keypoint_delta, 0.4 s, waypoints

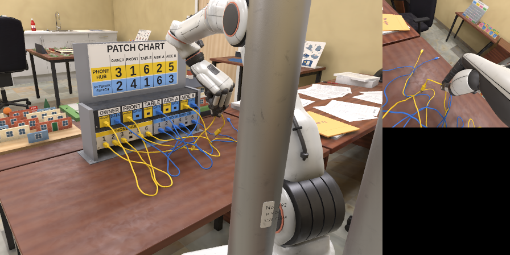R 98 321 1008, 0 98 22, 88 10 -46, 0, tips 20 60 177, 23 75 179, 9 64 89, -14 61 80, -31 59 72. Base. Camera 508, 1 36 93, 100 -2 0

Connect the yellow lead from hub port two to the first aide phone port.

R512516492538503490525500476t502522492i504477491m500499501r499500500l501500500
